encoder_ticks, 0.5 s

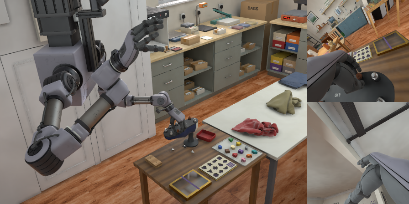R joints 20 73 136 -27 -47 123, 451 -341 972, 96 26 11, 2 -44 90, 96, tips 15 -12 123, 26 105 124, 5 106 125, -16 106 122, -40 102 103. L joints -3 18 94 33 -58 -27, 453 342 188, -1 2 -100, -91 41 2, 25, tips 15 -27 124, 22 -66 125, 5 -67 126, -11 -40 66, -27 -38 59. Torso joints 689. Base. Camera 556 -1279 1232, -13 88 -46, 99 11 -7
2273,2878,3591,1741,1519,3451,96,15,-12,123,26,105,124,5,106,125,-16,106,122,-40,102,103,2018,2257,3118,2429,1385,1735,25,15,-27,124,22,-66,125,5,-67,126,-11,-40,66,-27,-38,59,689,0,0,2048

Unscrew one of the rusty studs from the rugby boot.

2274,2877,3592,1741,1518,3449,96,15,-12,123,26,105,124,5,106,125,-16,106,122,-40,102,103,2268,2283,2824,2680,970,929,25,15,-27,124,23,-67,125,5,-67,126,-12,-40,65,-27,-38,59,689,0,0,2048
